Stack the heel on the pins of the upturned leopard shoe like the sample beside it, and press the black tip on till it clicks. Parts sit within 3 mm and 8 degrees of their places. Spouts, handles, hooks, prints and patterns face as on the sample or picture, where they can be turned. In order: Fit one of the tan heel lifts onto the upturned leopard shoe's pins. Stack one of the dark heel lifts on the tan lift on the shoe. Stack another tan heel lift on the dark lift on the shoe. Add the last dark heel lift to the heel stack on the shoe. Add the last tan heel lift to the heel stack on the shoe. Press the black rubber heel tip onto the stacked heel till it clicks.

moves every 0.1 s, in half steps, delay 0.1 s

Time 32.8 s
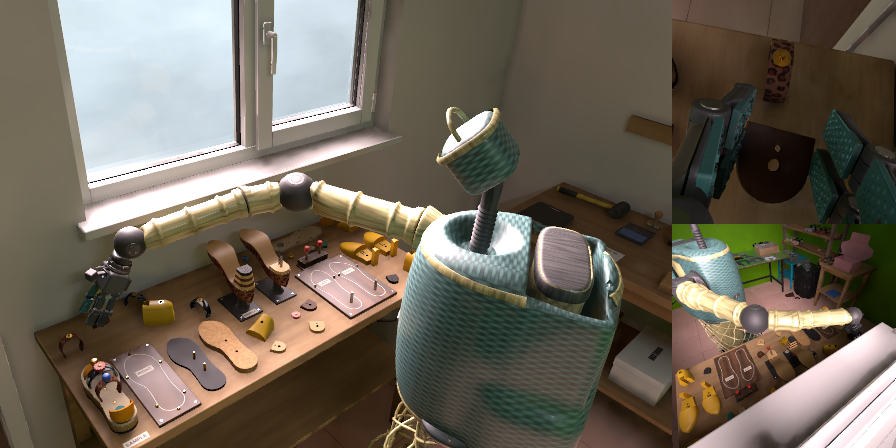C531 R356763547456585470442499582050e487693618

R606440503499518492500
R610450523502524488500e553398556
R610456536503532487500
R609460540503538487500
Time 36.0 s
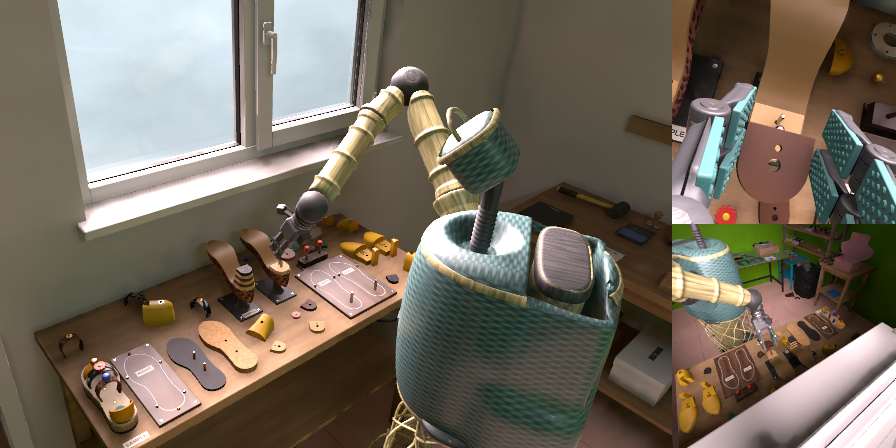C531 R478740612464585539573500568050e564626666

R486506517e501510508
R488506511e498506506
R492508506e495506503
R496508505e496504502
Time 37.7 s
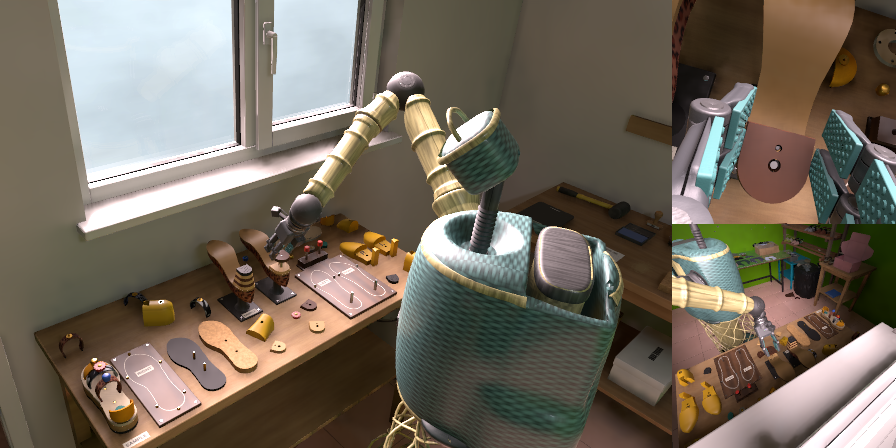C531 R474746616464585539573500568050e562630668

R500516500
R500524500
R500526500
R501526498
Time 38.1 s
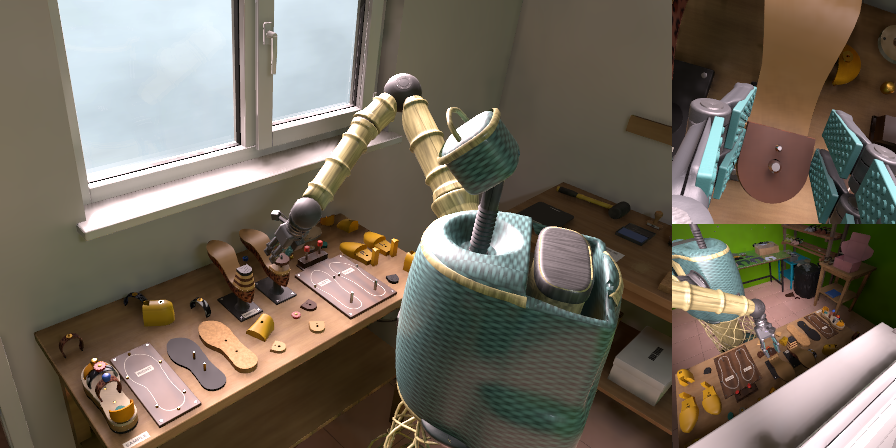C531 R474749616464585539573500568050e560632668

R501524498
R500518500
R500510500500500500514
R500504500
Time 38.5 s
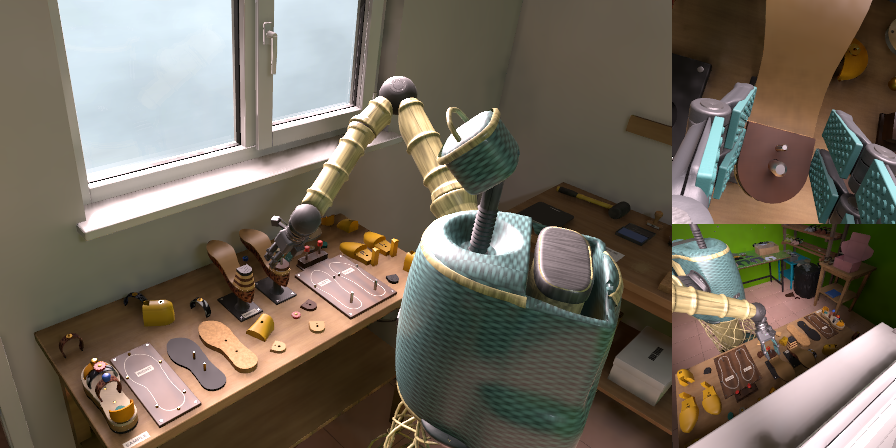C531 R474754616464585539573500568053e557634669

hold
hold
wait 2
R500488497
R500472497
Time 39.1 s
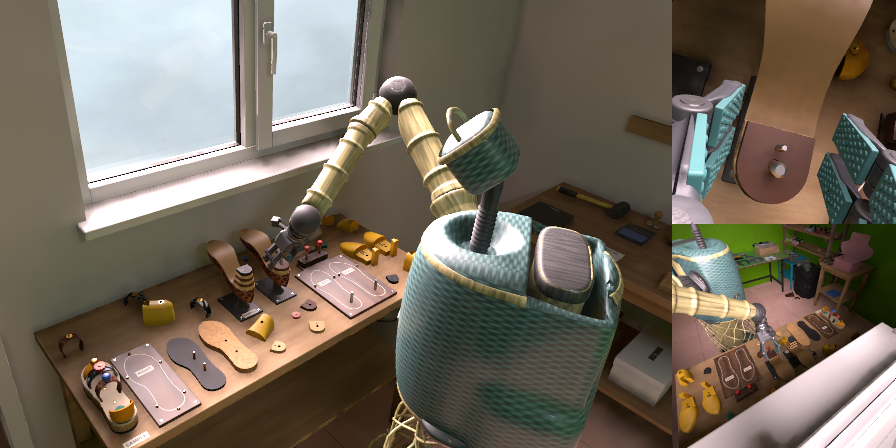C531 R474754617464585539573500568064e557634669

R504452495
R509438489497500500500
R524444471494502498500
R542460452490508497500
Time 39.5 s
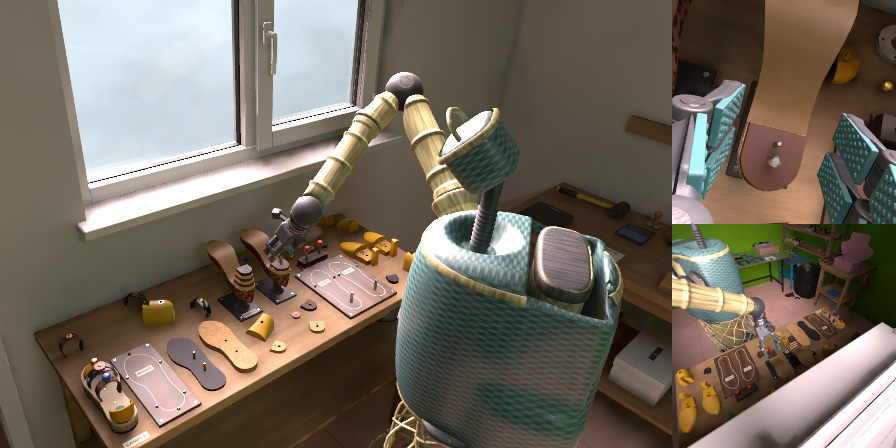C531 R475745615464585538573500568064e563630668

R559480434478518495500
R569496422468526492500
R573512420462532490500
R570524420463538488500
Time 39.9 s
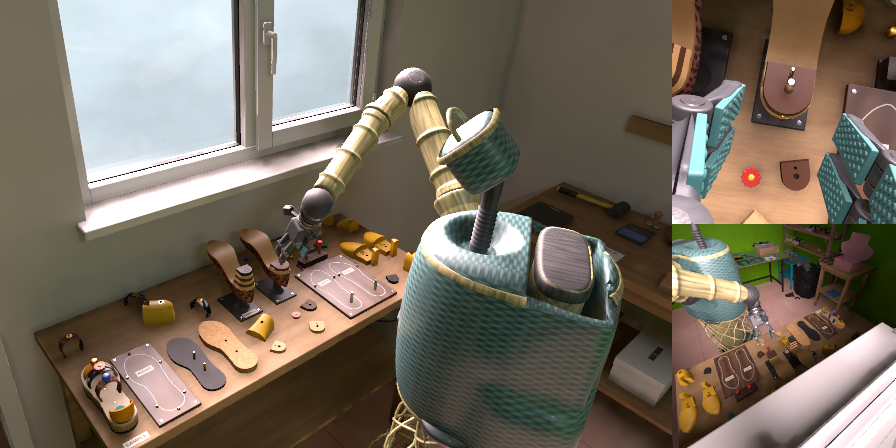C531 R488740600473592527583508556064e568628669

R565540424466540485500
R560556430468540482500
R551576441472538477500e446546510
R539590455476532478500e436556509
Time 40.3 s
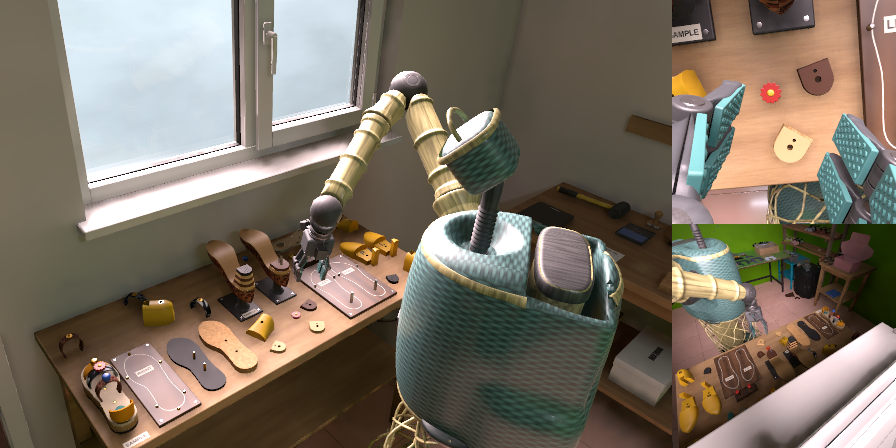C531 R501748586486598511595510531064e563631669

R525594469483522483500e437556505
R515584481490512490500e443550500
R508562491
R503538497498502499500
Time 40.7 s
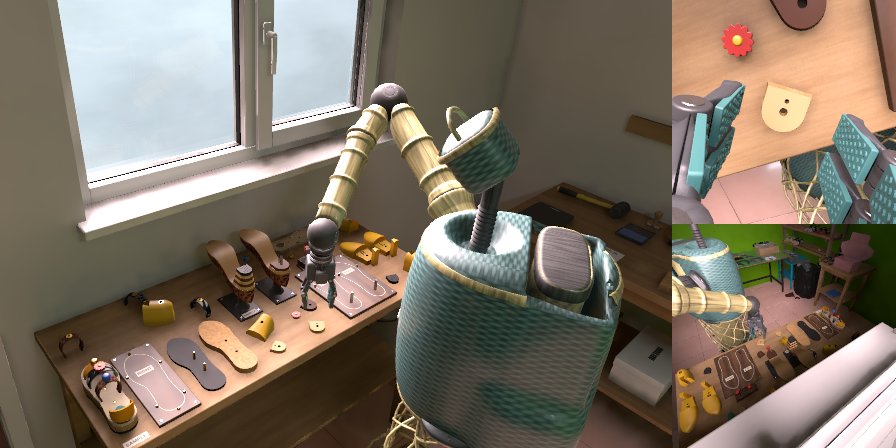C531 R507766579499600501599500514064e550641669

R503518500
hold
hold
R498498499
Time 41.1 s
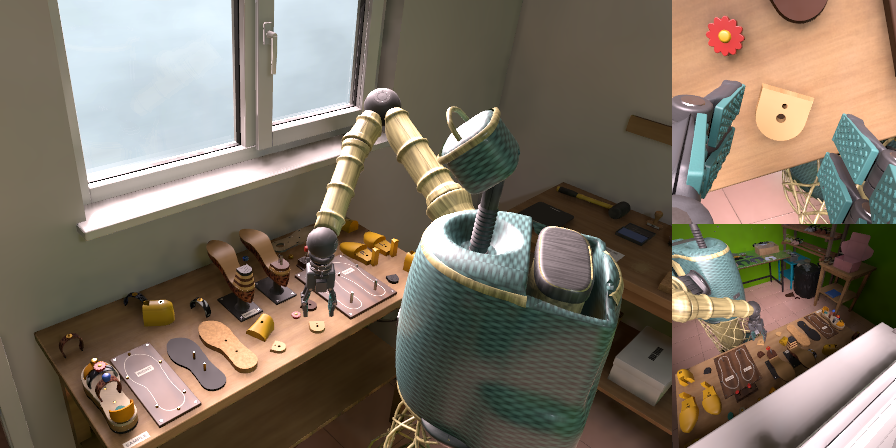C531 R507772579500600500599500513064e546644669

hold
hold
R500516500
R501534498
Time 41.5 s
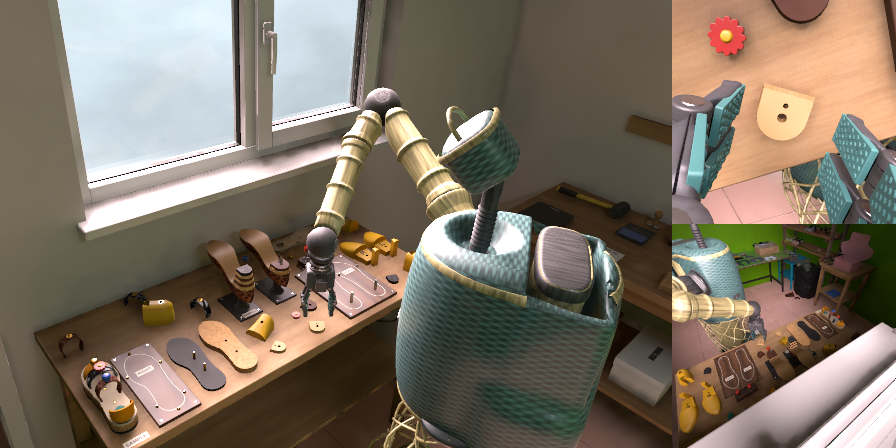C531 R507772579500600500599500513064e546644669

R501550498
R501558498
R501546498
R500526500
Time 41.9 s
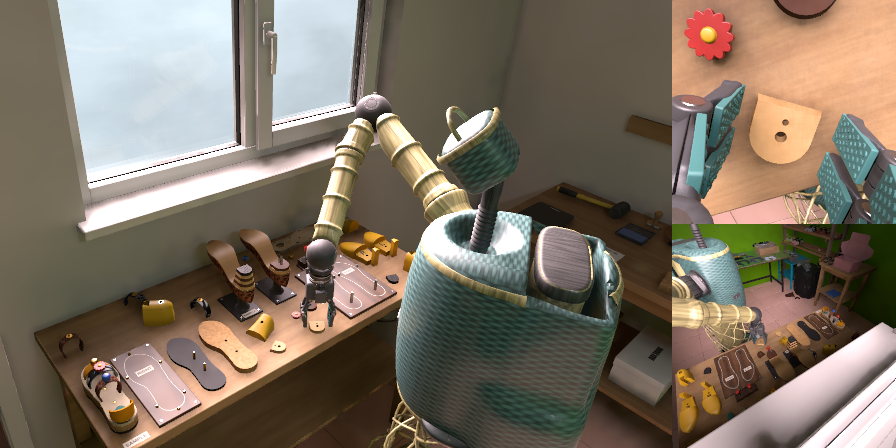C531 R507783579500600500599500513064e540650668

R500510500
hold
hold
R498500499500500500460
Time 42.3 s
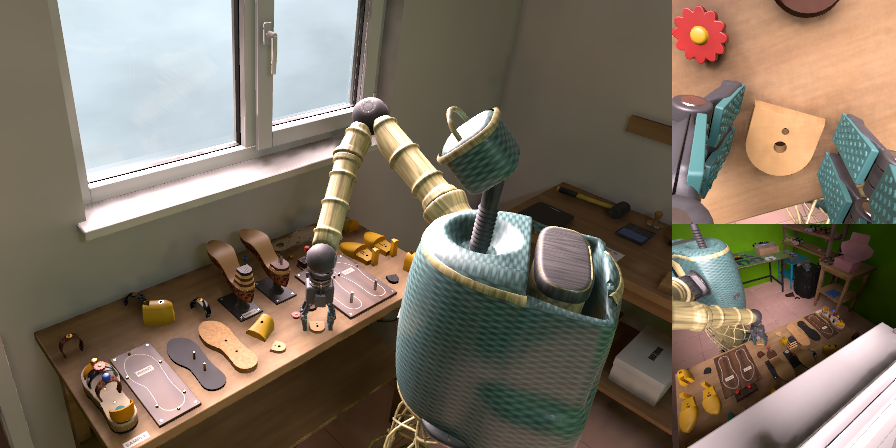C531 R507785579500600500599500513064e538652668

R498500499500500500460
R500500500500500500460
R500500500500500500490
R501500498500500500490
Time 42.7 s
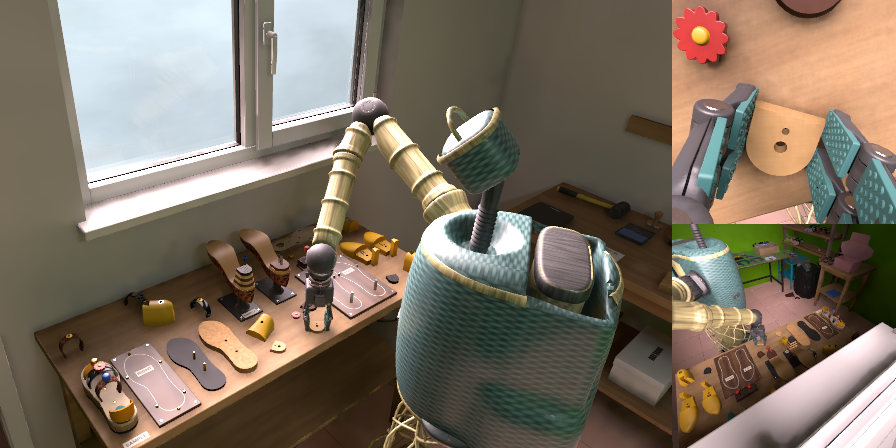C531 R507785579500600500599500513047e538652668

R501500498500500500490
hold
hold
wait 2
R500486500
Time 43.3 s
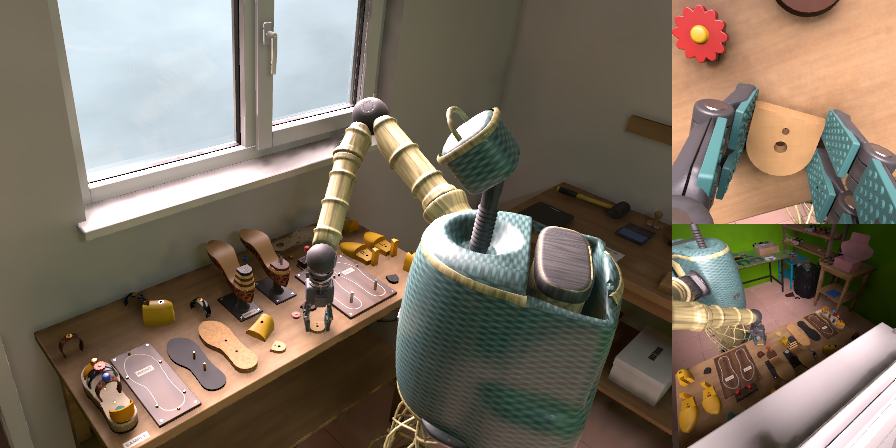C531 R507785579500600500599500513047e538652668

R500468500
R498440499
R498418499500498500500e552456506
R497398503500490503500e571450511
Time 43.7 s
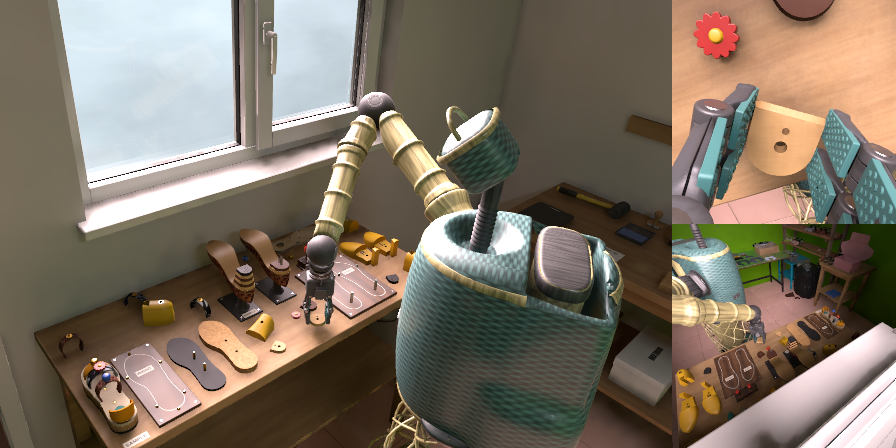C531 R507776579500600500599500513047e542647668

R495388509502482507500e583450516
R486384517504470508500e587458519
R476390527504458508500
R459410544503454503500
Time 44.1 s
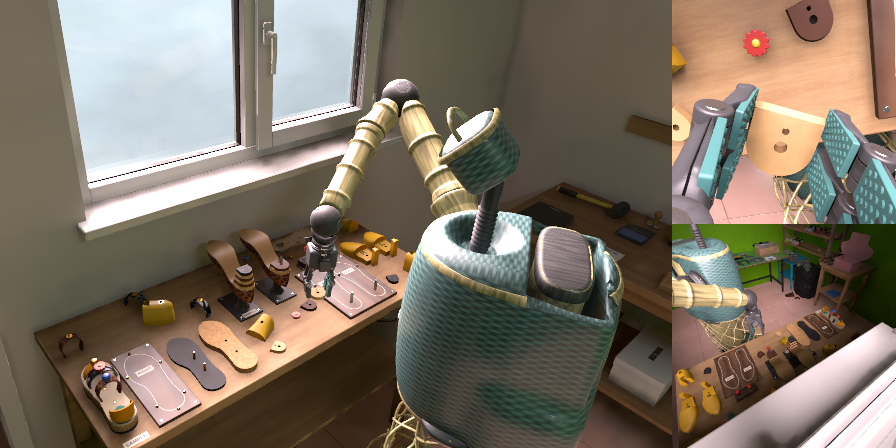C531 R505752582494600501595505530047e559637672

R444432563504454498500
R430460577502456494500
R423486585500460490500
R427504580499472492500e492538519
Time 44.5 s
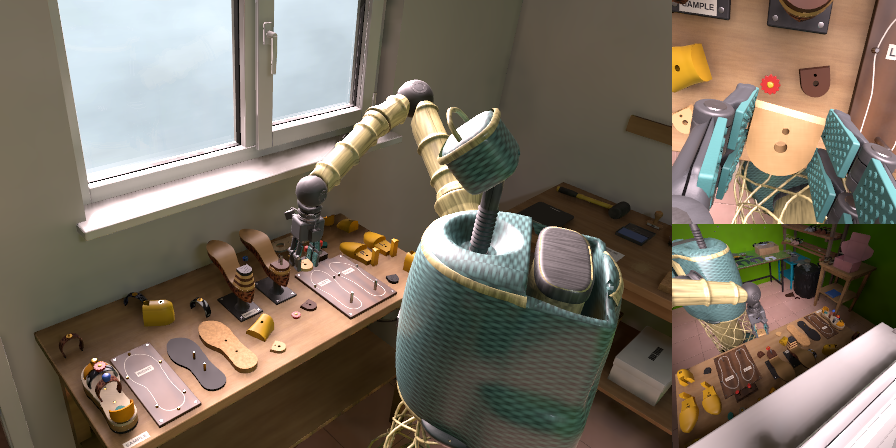C531 R493739596496600500580503560047e571639678

R435512571501484496500e489532514
R457514550501492498500
R476516527
R490510510
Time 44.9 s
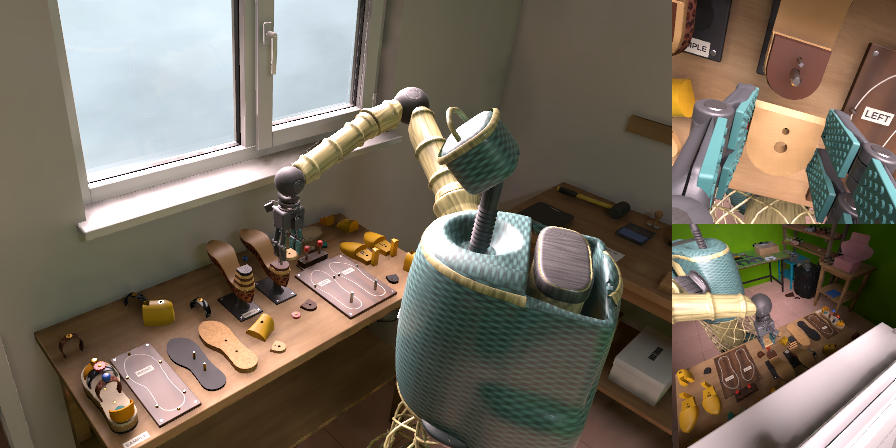C531 R480742609500600499573500568047e569646681

hold
R501500498
R501500498
hold
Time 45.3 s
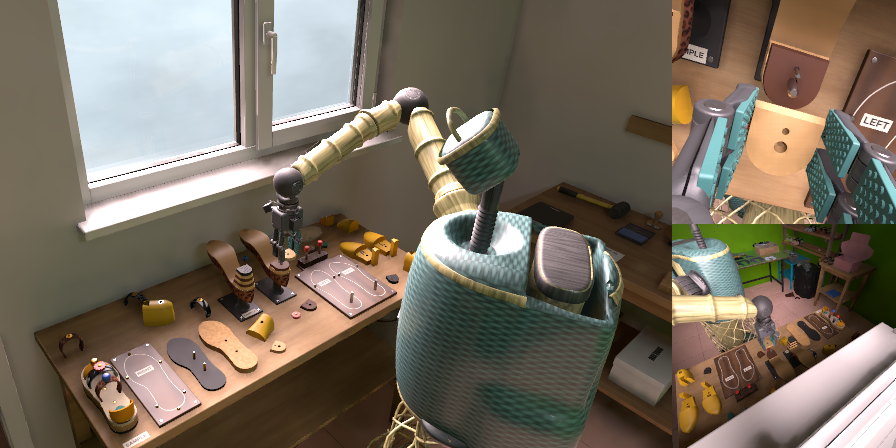C531 R480743610500600500573500568047e569646681

R496500502
R492500506
R490502512
R487504516
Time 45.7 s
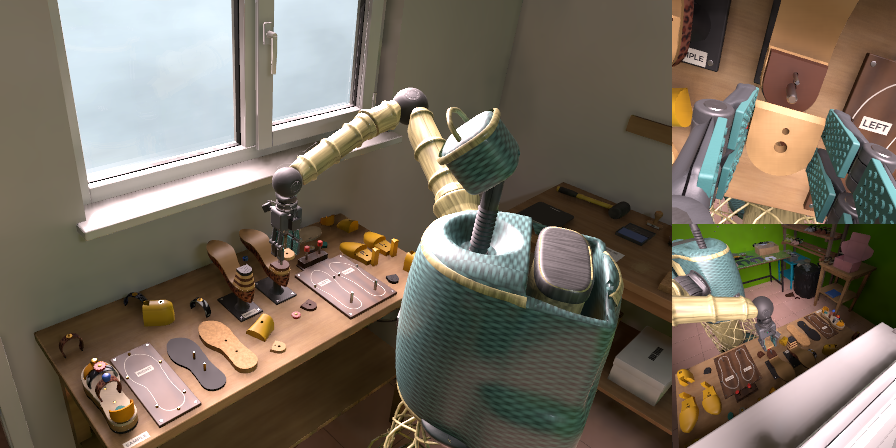C531 R479743611500600500573500568047e569646681

R485504516
R485504516
R487506513
R491508508
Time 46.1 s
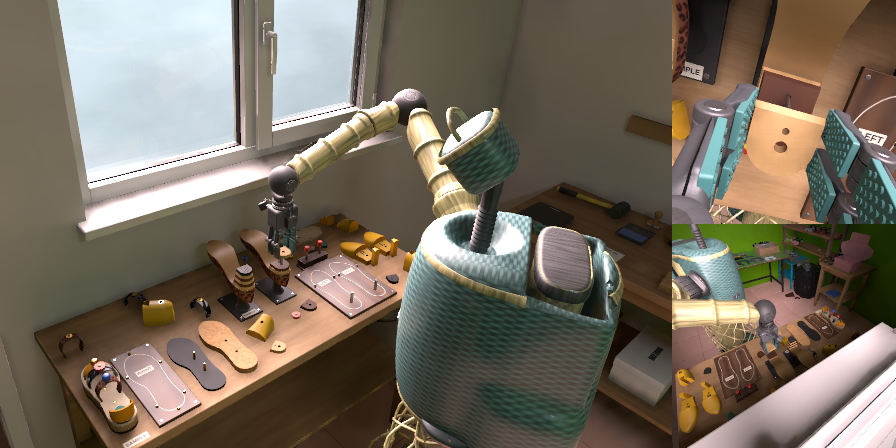C531 R476744614500600500573500568047e568647681

R495508503
R497508503
R499506502
R500506500
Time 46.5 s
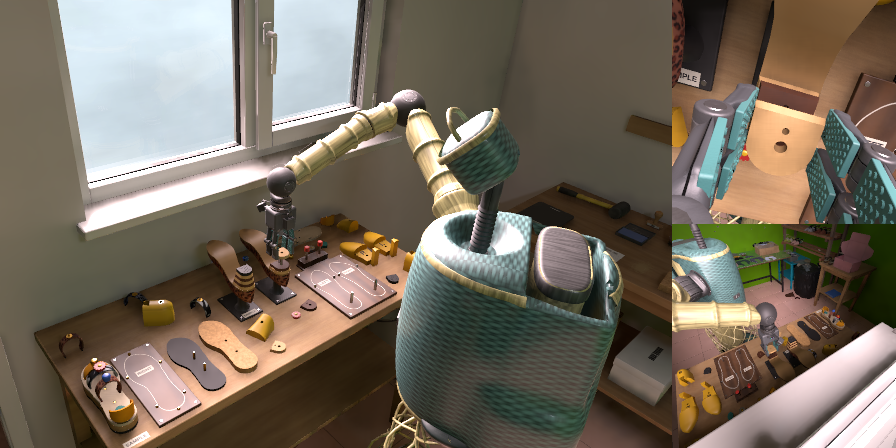C531 R475746615500600500573500568047e568648681

R498508499
R500508497
R501508498
R500508500
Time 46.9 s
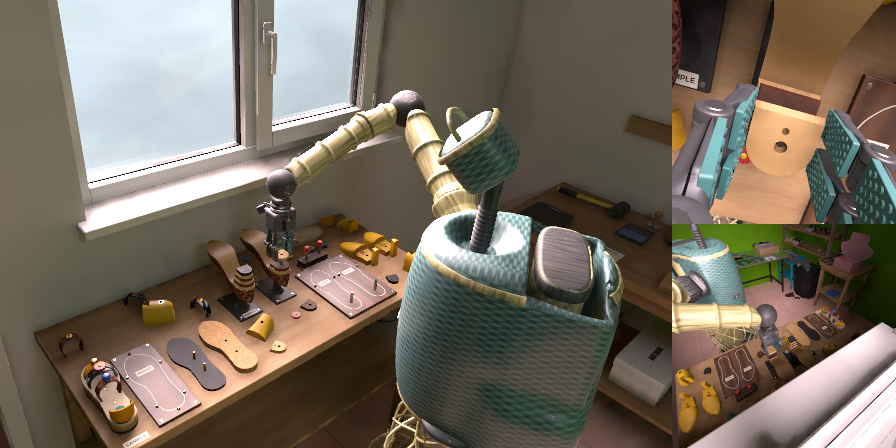C531 R475747615500600500573500568047e567648681

R500504500
hold
hold
hold
R501508498
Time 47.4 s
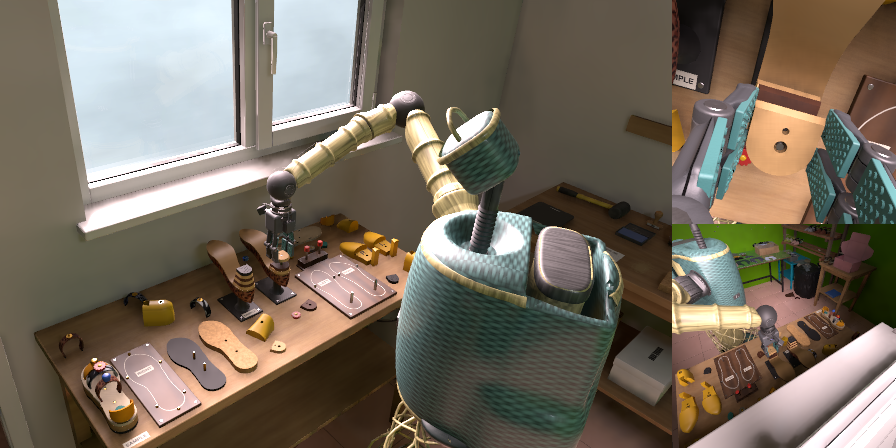C531 R475748615500600500573500568047e567649681

R500518500
R500524500
R500524500
R501520498
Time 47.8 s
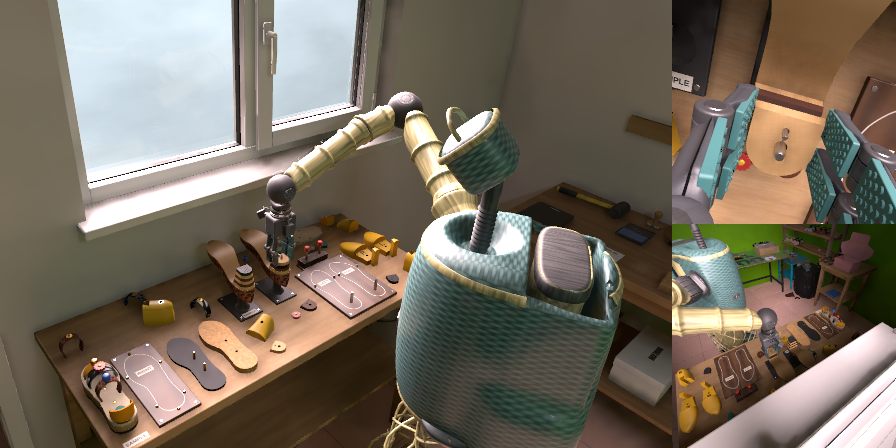C531 R475752615500600500573500568047e566650682

R500514497500500500513
hold
R500502500
hold
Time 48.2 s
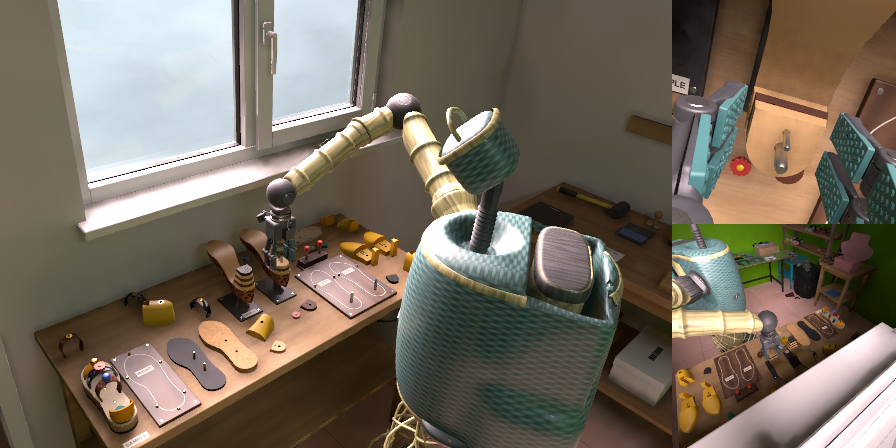C531 R475755615500600500573500568060e564651682

hold
hold
R500484500
R501468498500500500494
R504446495
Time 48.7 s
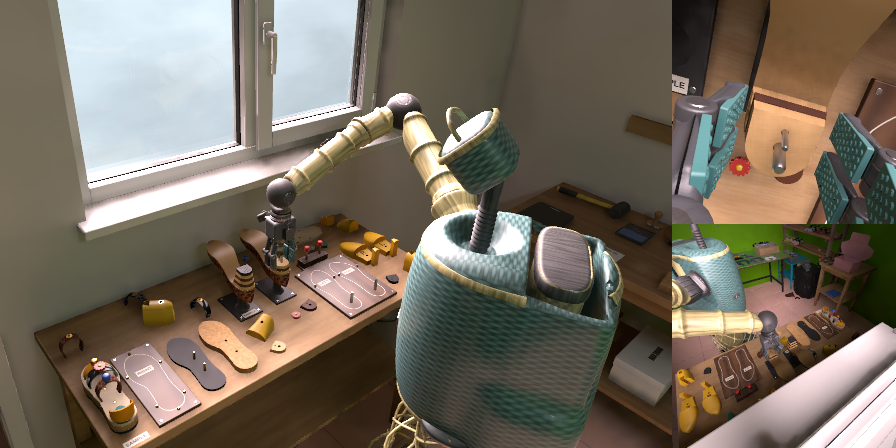C531 R475754615500600500573500568060e565651682

R512432492502498501500e528478500
R538442479505492507500e542482506
R566466466510486513500e551484508
R584500457516478521500e551488508
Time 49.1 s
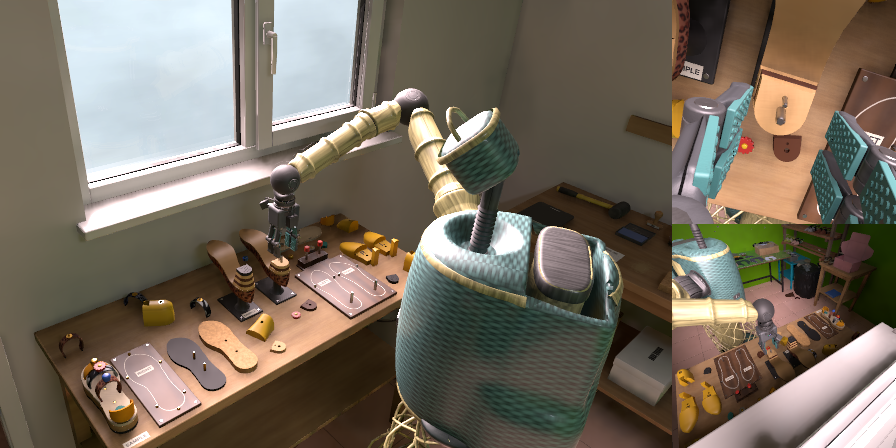C531 R478742613498600501571501570054e571646682

R588532453523472526500e535492505
R569572463521474522500e499510504
R543596476516482515500e465524502
R515606491509490508500e446536503
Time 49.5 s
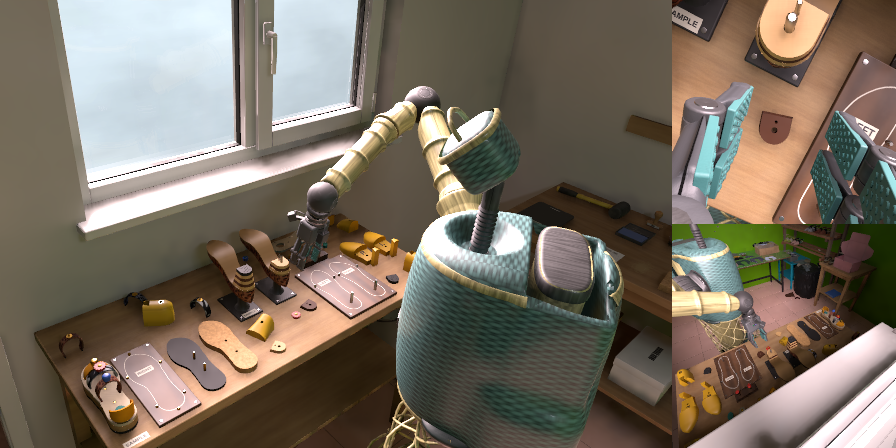C531 R497751604478596514556501583054e575647683

R498596499
R493568502
R495542503
R496518502
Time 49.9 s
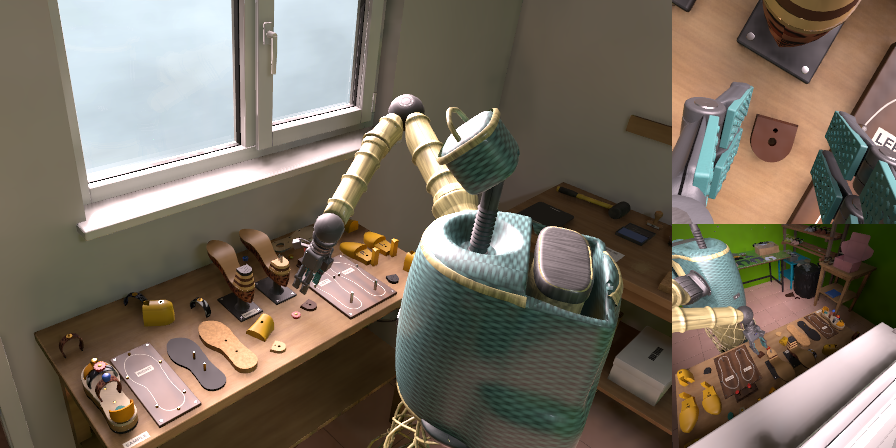C531 R497768604475596516554500584054e567653683

hold
hold
hold
hold
R500516500
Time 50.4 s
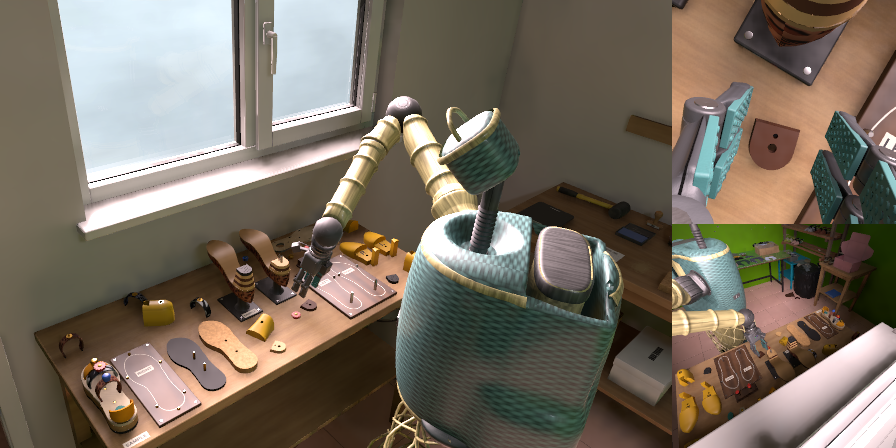C531 R496770604475596516554500584054e566654683

R500534500
R499550502
R500558500
R501546498
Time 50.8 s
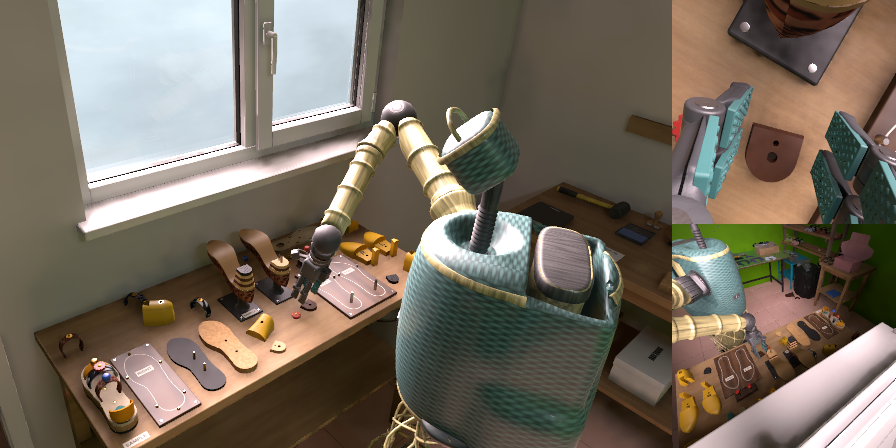C531 R496780605476596516554500584054e560659683

R500526500
R500510500
hold
hold
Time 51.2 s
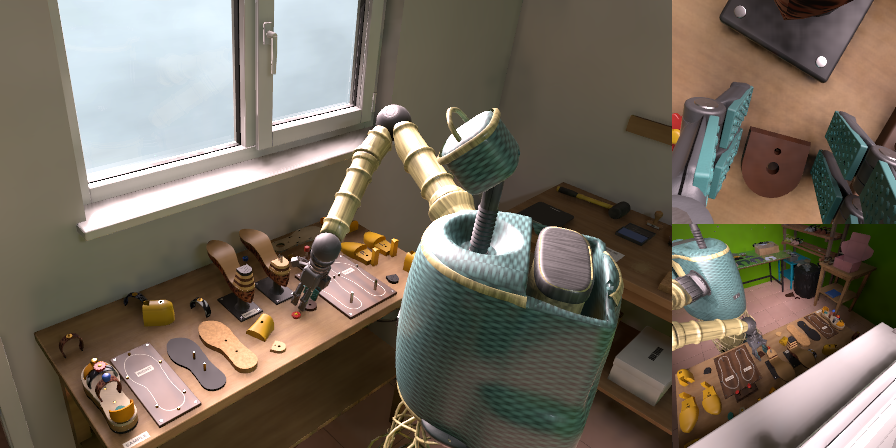C531 R496784605475596516554500584054e558661683

R498500499500500500460
R500500500500500500460
R501500498500500500460
R501500498500500500490
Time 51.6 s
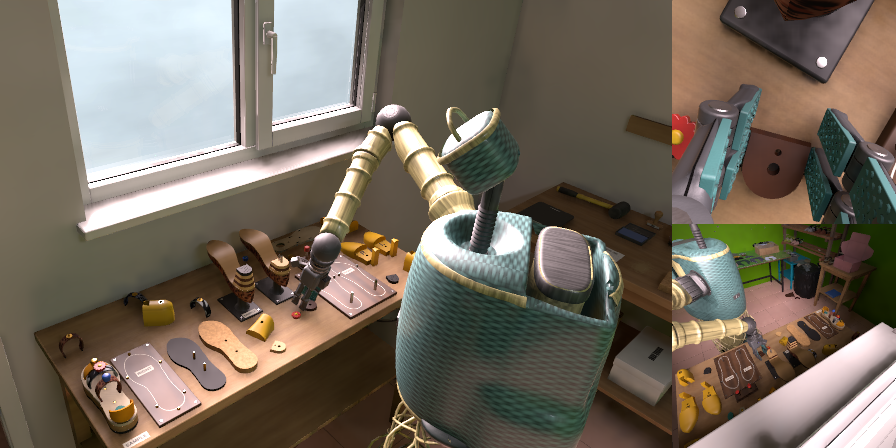C531 R496784605475596516554500584043e558661683

R500500500500500500490
R500500500500500500490
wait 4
R498486499
R498470499
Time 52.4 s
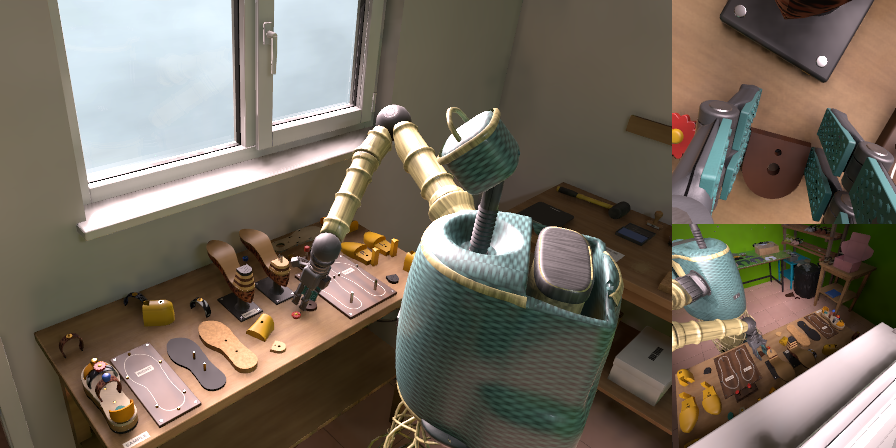C531 R496783604475596516554500584043e559661683

R503446497
R507424495
R511402493e556452501
R511392493500502500500e561450498
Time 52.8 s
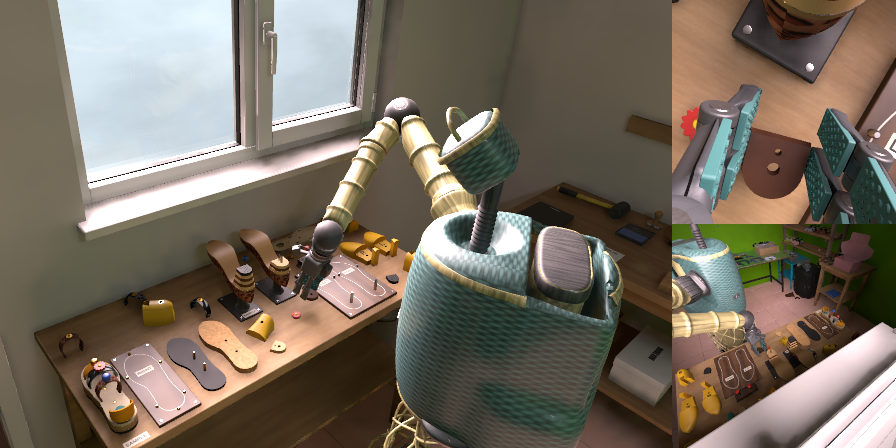C531 R497770604475596516554500584043e564655683

R501390498500510500500e555448493
R487396503500518497500e535450485
R461416512500524497500
R440438523501526498500
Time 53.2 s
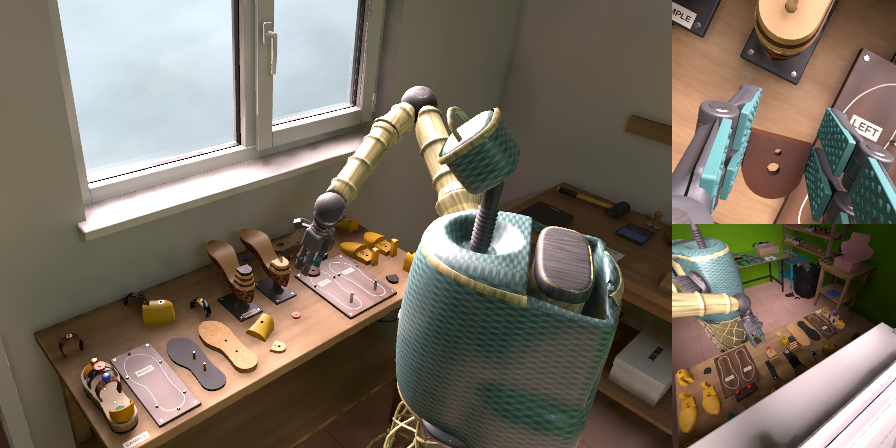C531 R496747604477596517561500579043e576645682

R426466530500522500500
R425484532502518501500
R441496524502510501500
R463500514502504501500
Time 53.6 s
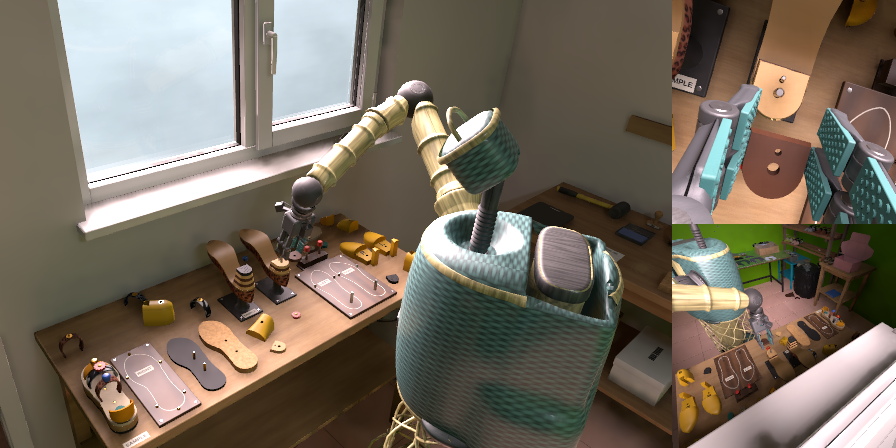C531 R480741611481596521573500569043e570639677

R485500506
R496500502
hold
hold
R499500502
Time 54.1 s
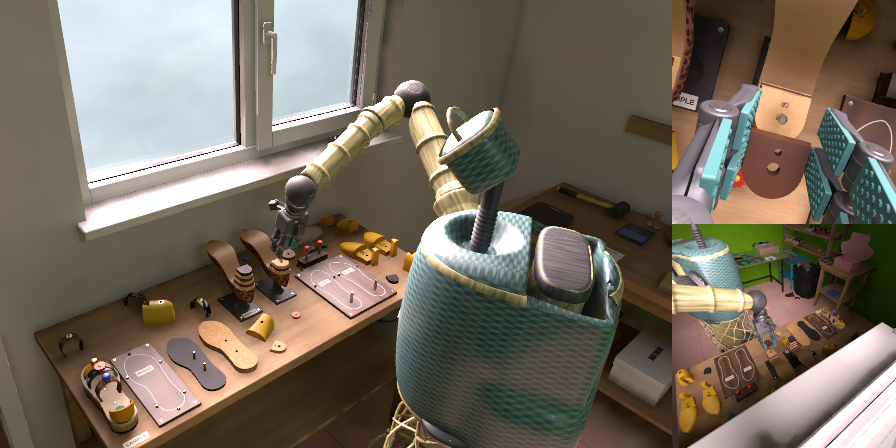C531 R478741612480596522573500568043e569639677

R495500506
R487502513
R483504517
R483504517
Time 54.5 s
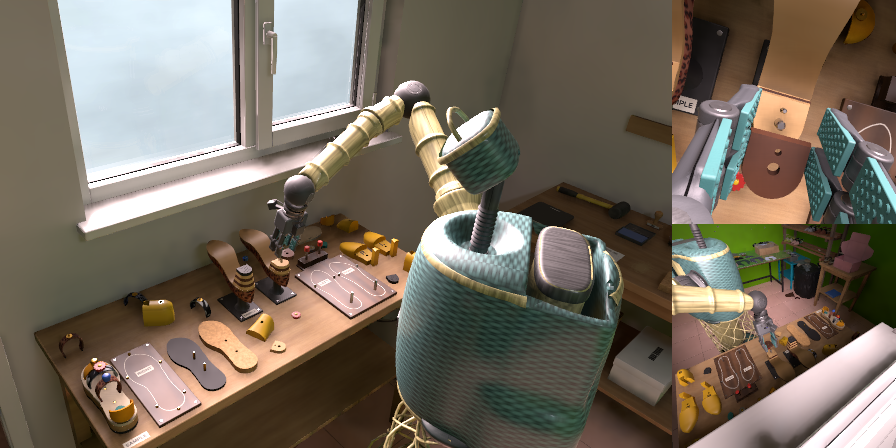C531 R477741613480596522573500568043e569640677

R485504516
R487506513
R491508508e498512506
R493508505
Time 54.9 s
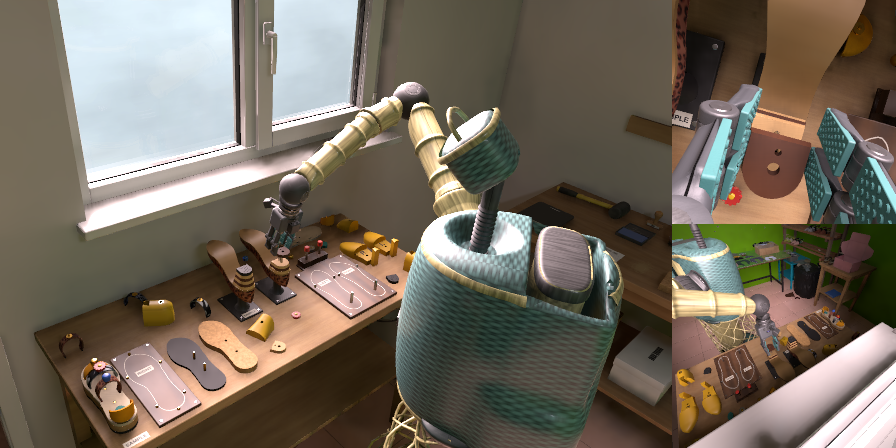C531 R473742617480596521573500568043e568641678

R497508503
R500506500
R500506497
R500506497
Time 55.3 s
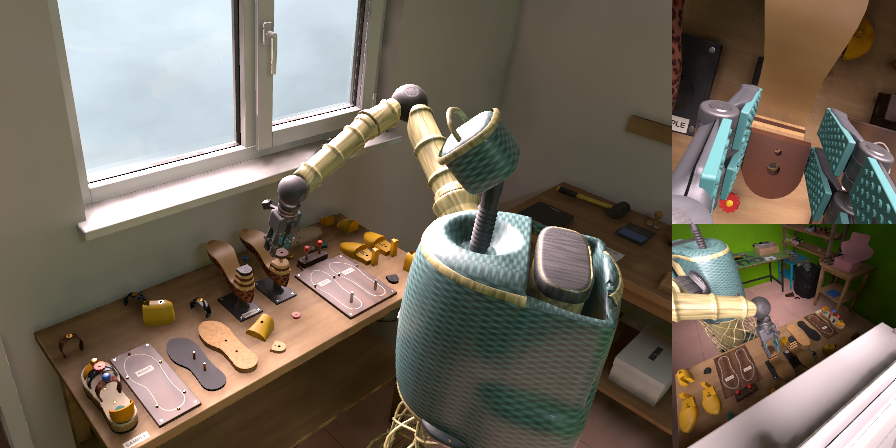C531 R472744618480596522573500568043e568643679

R500508500
R500510500
R501508498
hold
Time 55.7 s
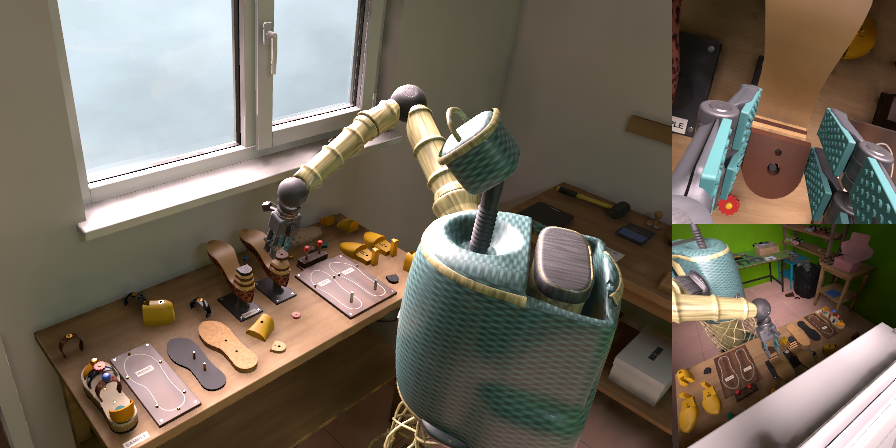C531 R472746618480596522573500568043e567643679

R498502499
R498500499
hold
hold
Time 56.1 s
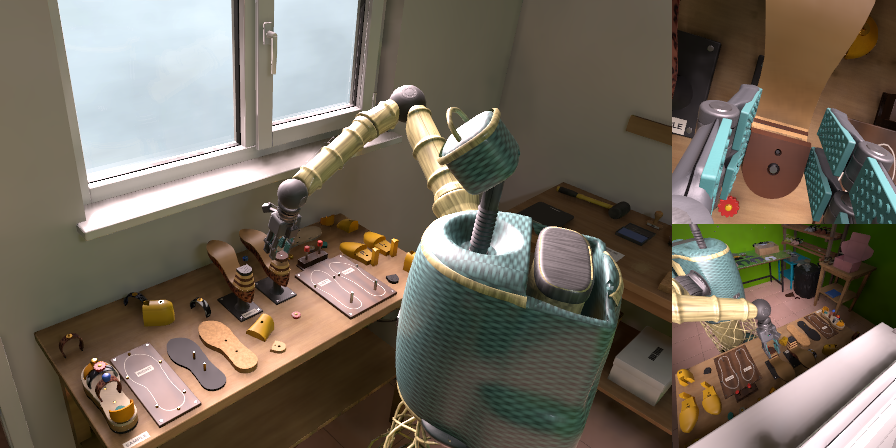C531 R472747618480596522573500568043e566643678

hold
R500504500
R500510500
R501516498
R501516498
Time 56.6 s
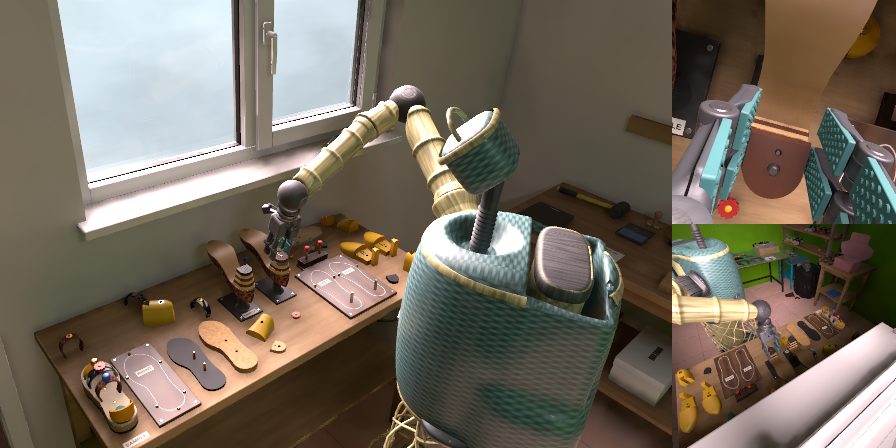C531 R472749618480596522573500568043e566644679

R500512500
R500508500500500500514
hold
hold
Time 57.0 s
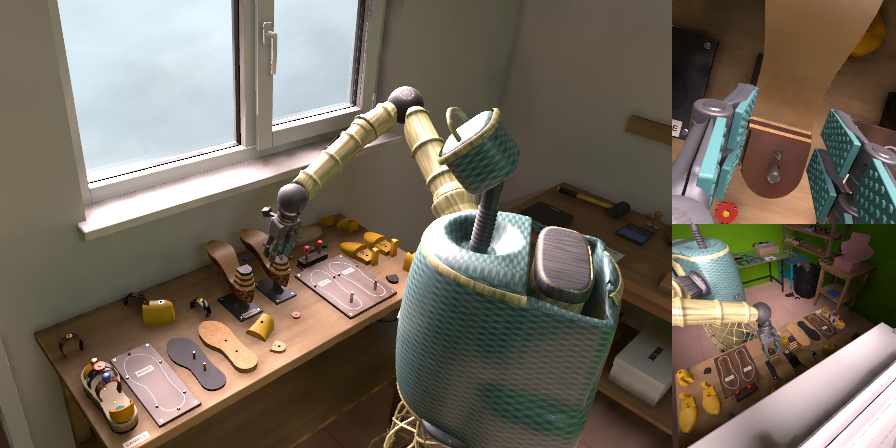C531 R472751618480596521573500568056e565645679

hold
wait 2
R498488499
R500472497500500500493
R501456483
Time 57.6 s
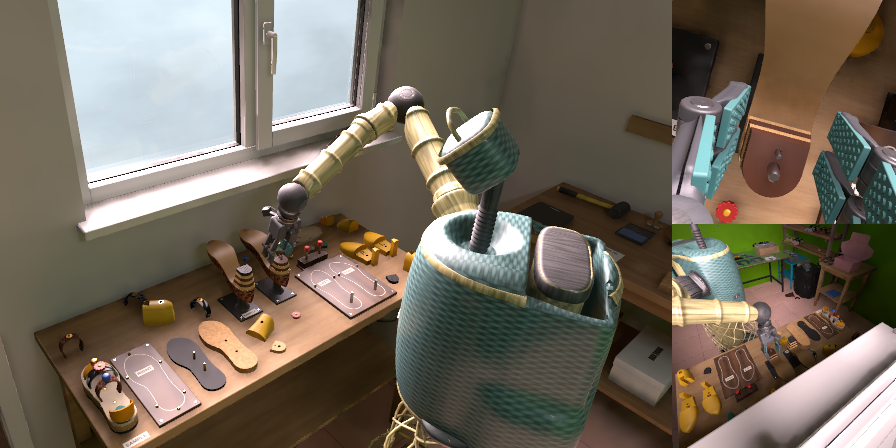C531 R472749618480596522573500568057e565644679

R503450464499498502500
R504460431499492504500
R507476405501486506500
R508492388499478507500e452476464
